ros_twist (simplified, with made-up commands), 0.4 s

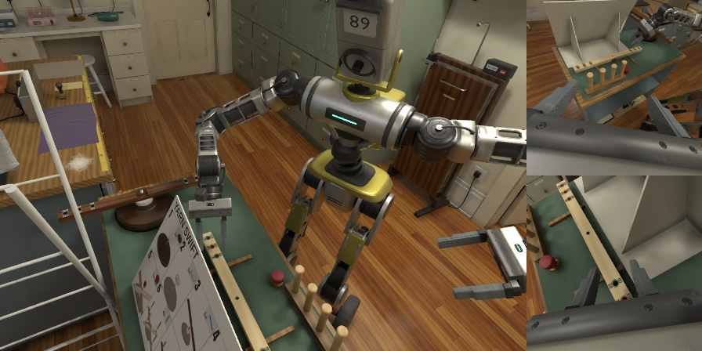R 507 -127 98, 47 50 -73, 72 -69 0, 48. L 352 365 285, 41 -77 -49, -90 -43 -7, 110. Base. Camera 873 288 783, -63 -45 -63, -62 79 5

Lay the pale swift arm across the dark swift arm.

right_twist: {linear: {x: 0.040, y: 0.143, z: -0.043}, angular: {x: 0.01, y: 0.00, z: 0.62}}
right_gripper: {position: 0.048}
left_twist: {linear: {x: 0.000, y: 0.000, z: 0.000}, angular: {x: 0.00, y: 0.00, z: 0.00}}
left_gripper: {position: 0.110}
cmd_vel: {linear: {x: 0.000, y: 0.000}, angular: {z: 0.000}}
